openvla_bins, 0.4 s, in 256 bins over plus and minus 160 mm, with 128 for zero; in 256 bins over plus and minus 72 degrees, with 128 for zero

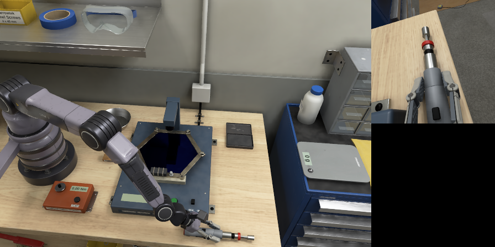R 91 341 896, 78 50 37, -10 69 -72, 27. Camera 887, 0 -73 -69

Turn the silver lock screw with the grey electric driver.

128 121 121 128 128 128 0
